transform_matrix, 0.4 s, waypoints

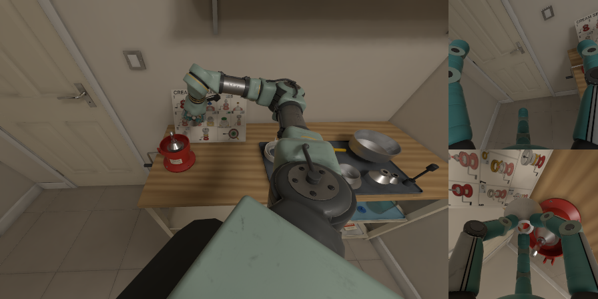R 540 -439 242, 49 -22 -85, -46 76 -46, 20, tips 0 -16 146, 16 9 146, -16 10 146. L 440 185 518, 80 -60 -9, -60 -80 3, 142, tips 0 82 147, 71 -41 147, -71 -41 147. Base. Head -52 45. Camera 75 -64 619, 43 -56 -71, -79 -62 0
right matrix: -0.741 -0.463 0.486 0.540 -0.616 0.757 -0.218 -0.439 -0.267 -0.461 -0.846 0.242; gripper: 0.020; thumb: 0.000 -0.016 0.146; index: 0.016 0.009 0.146; middle: -0.016 0.010 0.146
left matrix: 0.093 -0.595 0.798 0.440 -0.029 -0.803 -0.596 0.185 0.995 0.032 -0.092 0.518; gripper: 0.142; thumb: 0.000 0.082 0.147; index: 0.071 -0.041 0.147; middle: -0.071 -0.041 0.147
base: 0.000 0.000 0.000
head: -0.906 0.787

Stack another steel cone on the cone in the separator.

right matrix: -0.737 -0.487 0.468 0.545 -0.626 0.753 -0.201 -0.429 -0.255 -0.442 -0.860 0.243; gripper: 0.005; thumb: 0.000 -0.006 0.141; index: 0.000 0.000 0.137; middle: 0.001 0.002 0.137
left matrix: 0.095 -0.595 0.798 0.440 -0.029 -0.803 -0.595 0.185 0.995 0.033 -0.093 0.518
head: -0.905 0.787
